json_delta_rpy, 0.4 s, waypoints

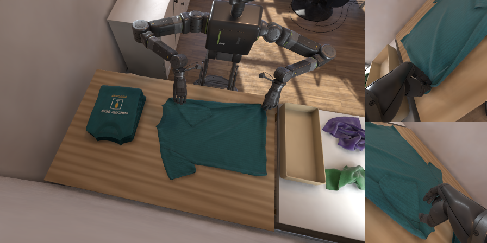R 479 -208 113, 0 0 -100, 97 26 0, 35, tips 15 22 124, 21 71 125, 4 72 125, -13 72 122, -28 74 109. L 384 285 32, -8 1 -100, -99 12 8, 0, tips 14 -42 124, 21 -55 127, 4 -54 126, -13 -47 121, -28 -49 109. Base. Camera 1037 -83 1070, -39 -9 -92, -21 98 -1

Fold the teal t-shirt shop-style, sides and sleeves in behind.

{"right": {"position": {"x": 7.4, "y": 15.1, "z": -0.8}, "rotation": {"roll": 0.0, "pitch": 0.0, "yaw": 2.3}, "grip": 0.32, "thumb": {"thumb_x": 0.0, "thumb_y": 1.0, "thumb_z": 0.0}, "index": {"index_x": 0.0, "index_y": -1.0, "index_z": 0.0}, "middle": {"middle_x": 0.0, "middle_y": -1.0, "middle_z": 0.0}, "ring": {"ring_x": 0.0, "ring_y": -1.0, "ring_z": 0.0}, "little": {"little_x": 0.0, "little_y": -1.0, "little_z": 0.0}}, "left": {"position": {"x": 0.0, "y": 0.3, "z": -0.1}, "thumb": {"thumb_x": 5.5, "thumb_y": -36.1, "thumb_z": -20.2}, "index": {"index_x": -1.6, "index_y": 23.1, "index_z": -11.0}, "middle": {"middle_x": 0.6, "middle_y": 11.3, "middle_z": -5.7}, "ring": {"ring_x": 0.0, "ring_y": 0.1, "ring_z": 0.0}}}
